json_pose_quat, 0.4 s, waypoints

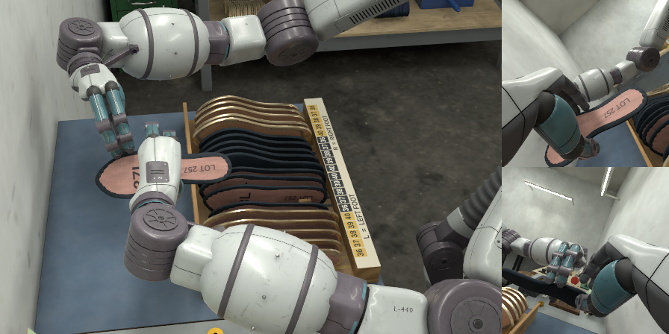R 806 81 205, -28 68 -68, 2 71 71, 21, tips 21 37 153, 30 80 155, 6 78 155. L 742 119 177, 5 -72 -69, 2 70 -72, 59, tips 21 -16 153, 30 -93 155, 7 -97 155. Base. Camera 712 1062 993, -10 -75 -66, -99 12 1
{"right": {"position": [0.806, 0.081, 0.205], "rotation": [0.132, 0.044, -0.914, -0.380], "gripper": 0.021, "thumb": [0.021, 0.037, 0.153], "index": [0.030, 0.080, 0.155], "middle": [0.006, 0.078, 0.155]}, "left": {"position": [0.742, 0.119, 0.177], "rotation": [0.026, -0.001, 0.920, -0.390], "gripper": 0.059, "thumb": [0.021, -0.016, 0.153], "index": [0.030, -0.093, 0.155], "middle": [0.007, -0.097, 0.155]}, "base": [0.000, 0.000, 0.000]}

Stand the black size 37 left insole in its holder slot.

{"right": {"position": [0.802, 0.088, 0.198], "gripper": 0.005, "thumb": [0.022, 0.045, 0.154], "index": [0.030, 0.071, 0.155], "middle": [0.006, 0.068, 0.155]}, "left": {"rotation": [0.025, -0.001, 0.920, -0.391], "gripper": 0.044, "thumb": [0.022, -0.039, 0.150], "index": [0.030, -0.080, 0.152], "middle": [0.006, -0.089, 0.153]}}
